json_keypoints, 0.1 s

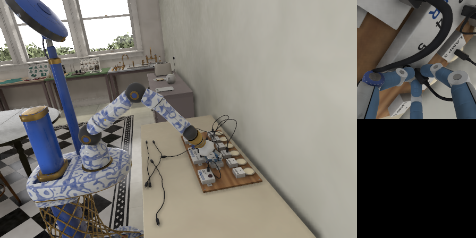R 705 -59 53, 59 14 -80, 79 13 60, 14, tips 0 -12 144, 14 7 146, -14 8 146. Base. Camera 387 -1110 750, 11 92 -38, 98 -15 -9
{"arm": {"points": [634.6, -75.3, 148.8, 691.8, -61.3, 42.9, 718.3, -56.9, 63.1], "thumb": [0.0, -11.7, 144.0], "index": [14.4, 7.4, 146.2], "middle": [-14.4, 8.1, 146.0]}, "base": [0.0, 0.0, 0.000]}

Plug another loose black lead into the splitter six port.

{"arm": {"points": [631.6, -75.9, 156.5, 683.6, -62.7, 46.7, 720.1, -56.7, 74.4], "thumb": [0.0, -22.5, 147.0], "index": [18.2, 10.7, 146.8], "middle": [-17.5, 10.0, 146.4]}}
